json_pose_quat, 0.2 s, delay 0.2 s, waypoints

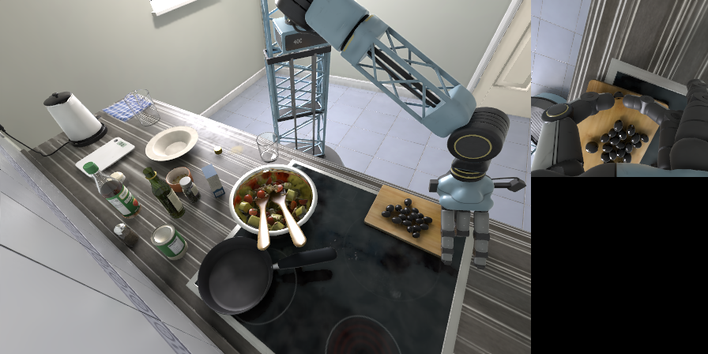R 922 163 26, 16 16 -97, 88 -47 7, 12, tips 0 -20 158, 30 114 166, 0 15 160, -30 114 166. Camera 1183 -305 635, -68 1 -73, 16 98 -13
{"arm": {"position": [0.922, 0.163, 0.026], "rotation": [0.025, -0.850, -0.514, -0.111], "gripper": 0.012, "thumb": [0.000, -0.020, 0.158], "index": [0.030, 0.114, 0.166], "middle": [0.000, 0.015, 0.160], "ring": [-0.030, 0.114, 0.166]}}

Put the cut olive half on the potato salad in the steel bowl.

{"arm": {"position": [0.920, 0.153, 0.086], "gripper": 0.000, "thumb": [0.000, -0.018, 0.157], "index": [0.030, 0.111, 0.168], "middle": [0.000, 0.011, 0.158], "ring": [-0.030, 0.111, 0.168]}}
